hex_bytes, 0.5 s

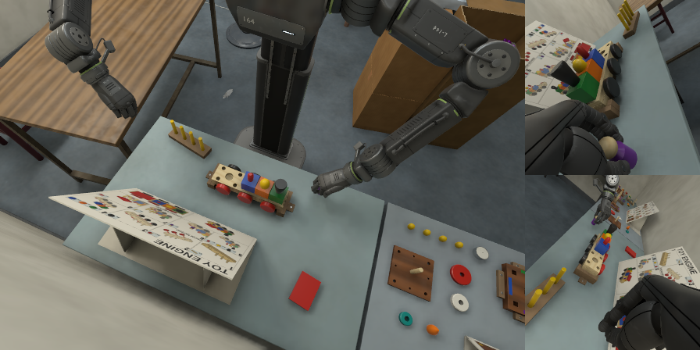R -324 593 486, 0 100 0, 80 0 -61, 0, tips 8 38 101, 18 39 105, 6 37 57, -8 34 51, -18 33 46. L 235 747 343, 0 100 0, 99 0 14, 17, tips 13 -24 104, 20 -54 105, 5 -54 105, -8 -34 51, -18 -33 46. Base. Camera 801, 5 89 46, 100 -6 0

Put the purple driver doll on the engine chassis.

800800800800800800FFF8008008008008008008008008008008008008008008009294DE48A7F87F9722F9A8008008008008008008008008008017FB7EE7FE7FA7EF800800800
